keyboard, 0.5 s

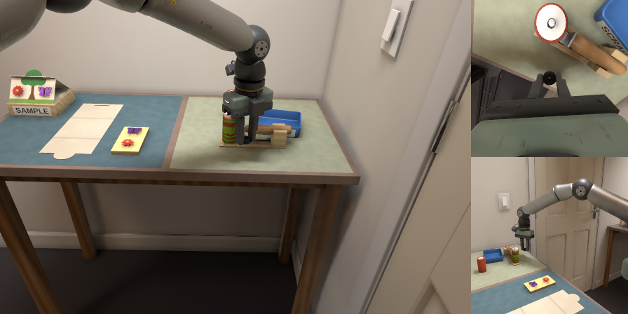R 40 403 702, 0 100 0, 84 0 54, 25. Base. Camera 466, 2 55 84, 100 -4 0

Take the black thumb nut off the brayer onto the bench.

> d1 f33 s2 e11 x25
